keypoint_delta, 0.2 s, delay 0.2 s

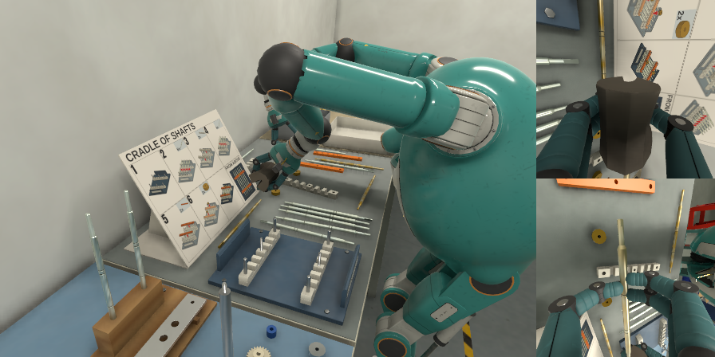R 86 430 1125, 41 89 -22, 80 -46 -38, 2, tips 0 -12 129, 12 8 130, -12 8 131. L -19 448 911, -62 74 26, -68 -67 29, 13, tips 0 19 146, 12 -12 147, -12 -11 147. Base. Camera 554, 0 43 90, 100 -1 0

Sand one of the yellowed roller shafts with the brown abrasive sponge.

R501499501501499497494503500t500517487i500487492m500483487 L495500489508508495491491503t500497499i500502499m500503499 B500500500
